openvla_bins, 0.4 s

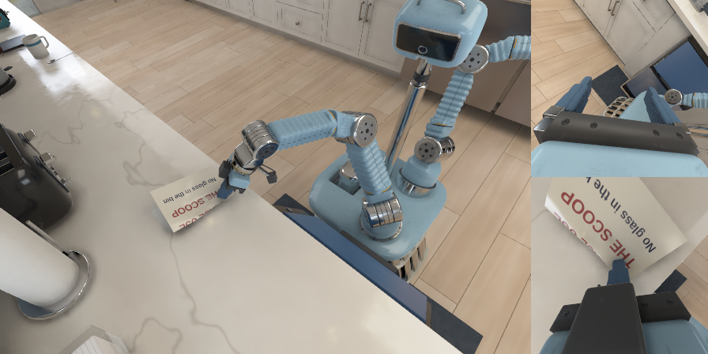R -122 47 838, -48 60 64, -10 -76 64, 0. L 955 -172 870, -22 97 -2, -97 -22 -11, 94. Camera 1591, -8 -64 -76

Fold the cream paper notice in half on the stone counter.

126 117 113 128 128 128 0 128 128 128 128 128 128 255
